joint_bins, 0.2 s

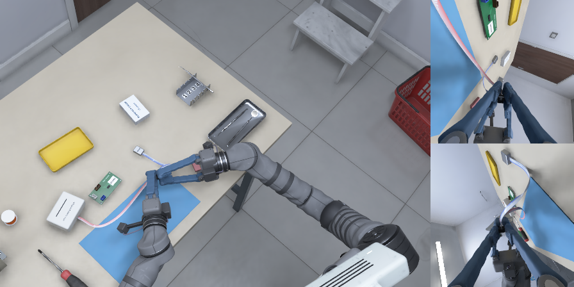R joints 21 22 -22 99 -107 55 -140, 598 -22 100, 43 89 -13, -34 2 -94, 13. L joints 44 35 -66 112 15 -47 -13, 621 0 92, 79 -54 -29, 34 -2 94, 3. Camera 126 357 1466, 30 -37 -88, -64 -76 10

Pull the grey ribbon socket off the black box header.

128 128 128 128 128 128 128 0 128 128 128 128 128 128 128 0
